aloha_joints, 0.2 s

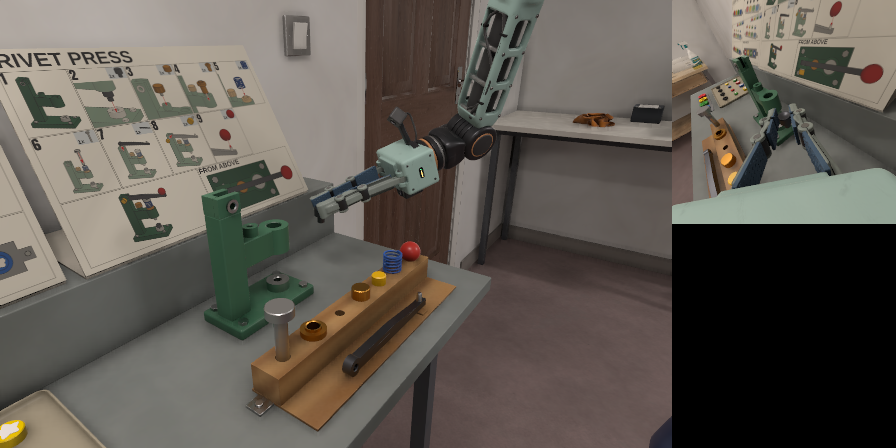R joints 25 61 -4 100 -87 -73 20, 610 -9 135, 56 77 -32, 81 -58 1, 20. Torso joints 423. Base. Camera 222 540 375, 52 -77 -38, -83 -55 -1
[0.433, 1.066, -0.066, 1.737, -1.512, -1.269, 0.350, 0.15, 0.423, 0.000, 0.000, 0.000]

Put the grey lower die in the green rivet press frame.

[0.418, 1.137, -0.086, 1.569, -1.654, -1.338, 0.432, 0.08, 0.423, 0.000, 0.000, 0.000]
